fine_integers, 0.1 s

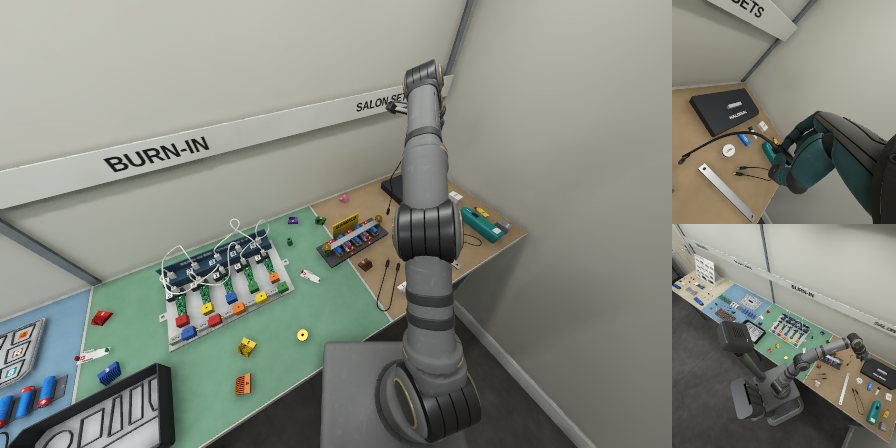R 595 -97 372, -3 -8 -100, 68 -74 4, 1, tips 15 29 89, 15 47 91, 5 38 53. Base. Head 0 48. Camera 19 159 698, 67 0 -74, 0 -100 0
59519,-9695,37155,28664,11132,-860,84,1488,2885,8938,1548,4699,9137,543,3757,5329,0,0,0,0,8392

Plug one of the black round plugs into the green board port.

54858,-8618,41127,29720,8667,-1280,44,1680,4256,8230,1854,3438,8365,544,3764,5328,0,1,1,-6,8393
